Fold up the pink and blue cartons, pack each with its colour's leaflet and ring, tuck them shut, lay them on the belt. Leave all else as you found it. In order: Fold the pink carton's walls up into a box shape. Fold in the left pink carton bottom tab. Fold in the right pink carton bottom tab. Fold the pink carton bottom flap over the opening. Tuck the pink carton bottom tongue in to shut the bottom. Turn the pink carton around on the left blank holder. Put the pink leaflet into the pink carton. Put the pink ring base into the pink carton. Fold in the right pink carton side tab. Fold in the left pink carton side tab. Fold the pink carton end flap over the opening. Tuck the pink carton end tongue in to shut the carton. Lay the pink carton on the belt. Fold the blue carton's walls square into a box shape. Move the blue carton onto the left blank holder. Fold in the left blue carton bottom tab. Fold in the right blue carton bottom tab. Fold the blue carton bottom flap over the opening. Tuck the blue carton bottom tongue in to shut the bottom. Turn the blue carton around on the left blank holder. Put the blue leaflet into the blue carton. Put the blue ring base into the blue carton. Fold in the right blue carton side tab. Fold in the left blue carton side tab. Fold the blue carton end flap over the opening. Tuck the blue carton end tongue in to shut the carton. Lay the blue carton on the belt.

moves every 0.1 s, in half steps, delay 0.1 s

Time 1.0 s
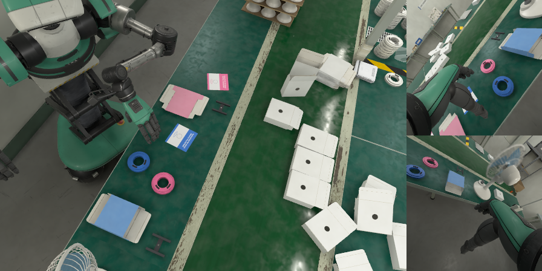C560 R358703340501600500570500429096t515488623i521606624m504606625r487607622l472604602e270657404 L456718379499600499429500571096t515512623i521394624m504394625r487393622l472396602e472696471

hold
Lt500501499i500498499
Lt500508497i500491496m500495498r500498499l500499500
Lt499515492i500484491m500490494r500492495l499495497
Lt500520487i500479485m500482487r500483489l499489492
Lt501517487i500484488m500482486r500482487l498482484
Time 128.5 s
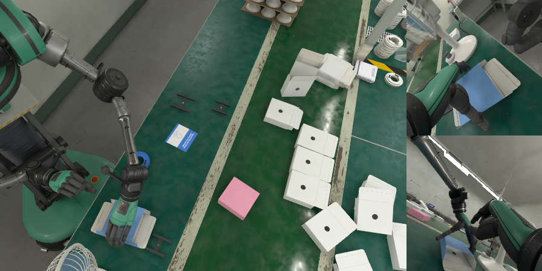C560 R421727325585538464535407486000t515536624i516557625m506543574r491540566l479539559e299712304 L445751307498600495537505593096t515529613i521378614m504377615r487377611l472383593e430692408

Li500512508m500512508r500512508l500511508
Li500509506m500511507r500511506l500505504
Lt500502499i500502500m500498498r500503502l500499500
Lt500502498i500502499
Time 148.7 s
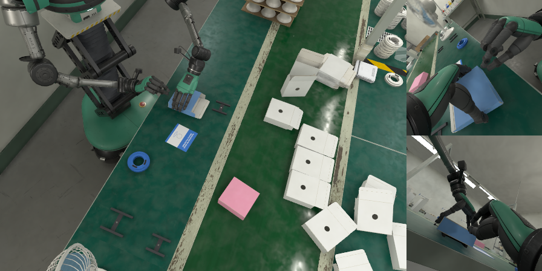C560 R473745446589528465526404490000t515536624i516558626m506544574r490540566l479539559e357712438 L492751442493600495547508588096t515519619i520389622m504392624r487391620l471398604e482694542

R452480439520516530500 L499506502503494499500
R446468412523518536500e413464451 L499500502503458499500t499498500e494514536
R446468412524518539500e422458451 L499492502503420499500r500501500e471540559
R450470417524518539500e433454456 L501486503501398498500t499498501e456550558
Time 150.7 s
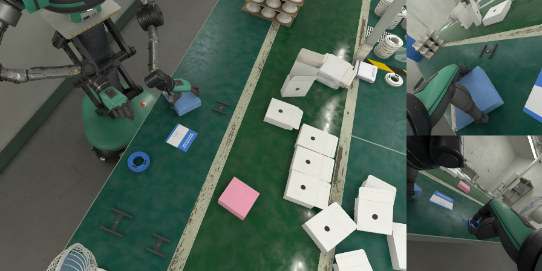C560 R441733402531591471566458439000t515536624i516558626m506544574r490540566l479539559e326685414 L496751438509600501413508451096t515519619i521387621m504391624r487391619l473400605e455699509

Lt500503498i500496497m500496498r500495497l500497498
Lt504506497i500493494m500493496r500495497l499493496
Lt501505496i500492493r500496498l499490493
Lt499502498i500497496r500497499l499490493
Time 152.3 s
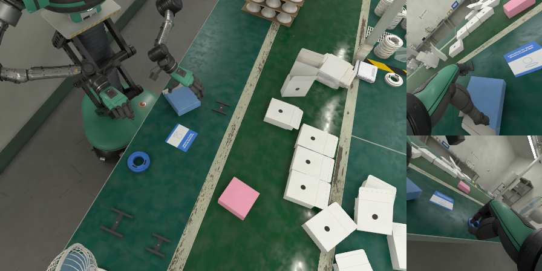C560 R441733402531591471566457439000t515536624i516558626m506544574r490540566l479539559e326685414 L495742440506600494408508539096t516523617i521384618m504383620r487383616l472387596e473701535

L497500505500612500500
L497500505499610502500
L500498504499604502500
L500498504500596500500
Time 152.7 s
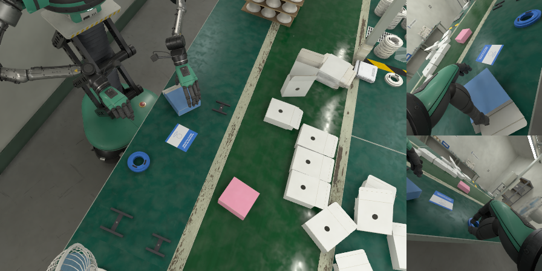C560 R441733402531590471566457439000t515536624i516558626m506544574r490540566l479539559e326685414 L494742441500600493462507592096t516523617i521384618m504383620r487383616l472387596e484693551

L501496503500590500500
L501498503500588500500
L502496501498590499500
L499496502498594499500
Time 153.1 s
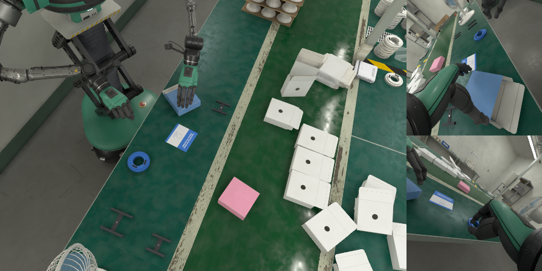C560 R441733402531591471566457439000t515536624i516558626m506544574r490540566l479539559e326685414 L493742442497600495524506597096t516523617i521384618m504383620r487383616l472387596e490684550

L497496501500600500500
L495496502500604500500
L497496501500584500500
L500496500500546500500
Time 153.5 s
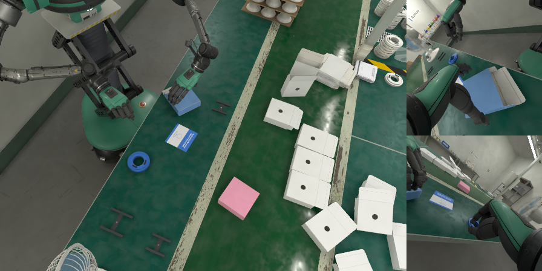C560 R441733402531591471566457439000t515536624i516558626m506544574r490540566l479539559e326685414 L493742443495600496581506559096t516523617i521384618m504383620r487383616l472387596e488683534

L500500500501516498500
L499500502
hold
L502500501500500500500
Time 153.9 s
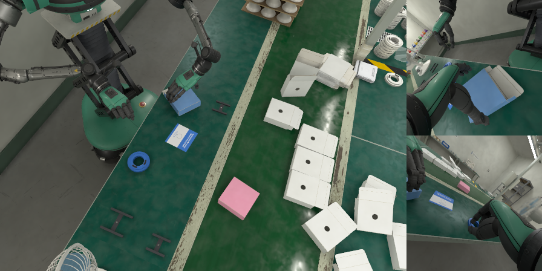C560 R441733402531591471566457439000t515536624i516558626m506544574r490540566l479539559e326685414 L493742443496600497587505548096t516523617i521384618m504383620r487383616l472387596e487681527

hold
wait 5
R499498502
hold
hold
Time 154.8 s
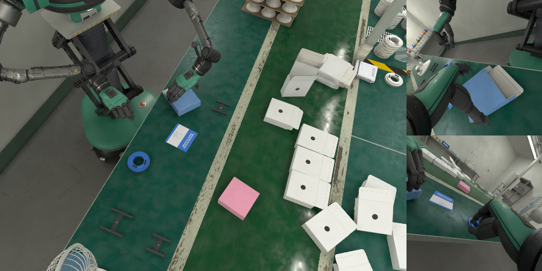C560 R441733403531591471566457439000t515536624i516558626m506544574r490540566l479539559e326685414 L493742443496600497588505548096t516523617i521384618m504383620r487383616l472387596e487681527

R500500500
Rt500498500i499502500 L500504500t500501499i500498499m500498498r500498498l500497498
Rt500492500i499508500 L499530497t498502499
Rt500487500i499513500 L498556495500502500500t499501499
Rt500483500i499517500 L497554496t500501499
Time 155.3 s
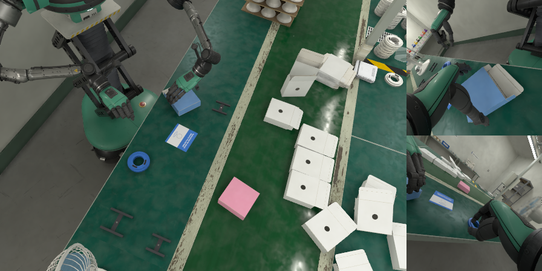C560 R441733403531591471566457439007t515531624i515562626m506544574r490540566l479539559e326685414 L493746442495600497588505548096t515525616i521382617m504381618r487381614l472384594e486682526

Rt500482500i500518500 L501530498t501498501i500504503m500503502r500502502l500502502
Rt500485500i500515500 L502510501500500500500t500491506i500510506m500509506r500507505l500508506
Rt500490500 Lt500488507i500511506m500513507r500511507l500511508
Lt500494503i500503501m500502501r500508505l500507505
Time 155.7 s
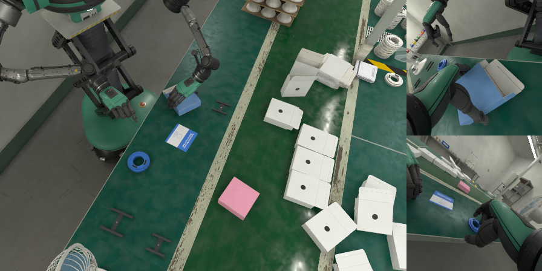C560 R441733403531591471566457439037t515511625i515583626m506544574r490540566l479539559e326685414 L493751442495600497588506547096t515522619i521385620m504387622r487385617l472389598e483683523

Lt501498499i500506502m500497497
Lt502495500i500507502
L500500500t501496500
Lt500493502i500507503m500504502r500504501l500503502
